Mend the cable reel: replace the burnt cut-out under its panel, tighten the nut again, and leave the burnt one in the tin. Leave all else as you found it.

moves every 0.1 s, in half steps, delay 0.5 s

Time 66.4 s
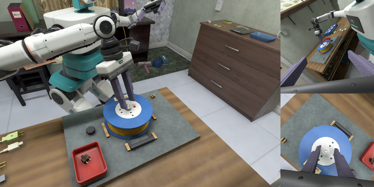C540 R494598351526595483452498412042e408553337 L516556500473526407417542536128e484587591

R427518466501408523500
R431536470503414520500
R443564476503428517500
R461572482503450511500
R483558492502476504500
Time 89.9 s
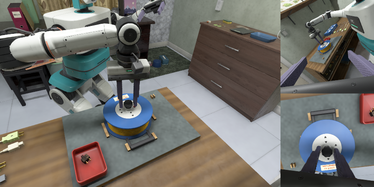C540 R494602353499600500409499459042e422547340 L516556500473526407417542536128e484587591

R500500500500390500500
R500502500501390501500
R501500499501390501500
R500500500500390500500e500500500
R500500500500390500500
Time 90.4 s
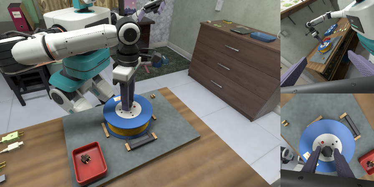C540 R494602353500600500480500402042e422549340 L516556500473526407417542536128e484587591

R500498500500390500500
R501500501500390500500
R500500500500390500500
R500500500500390500500e503502500
R500500500499390501500
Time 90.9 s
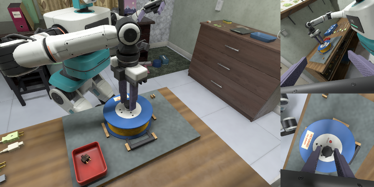C540 R494602353500600500576500435042e422550340 L516556500473526407417542536128e484587591

R500500500499390501500
R500502500501390501500
R500500500501392501500e500502500
R500500500500416500460
R500500500500460500460
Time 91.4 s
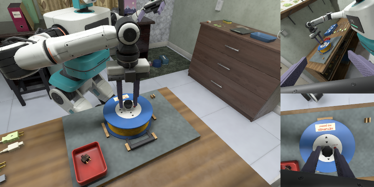C540 R494602353500600500594500534042e422552339 L516556500473526407417542536128e484587591

R500500500500490500460
hold
hold
R500500500500502500490
R500500500500526500490
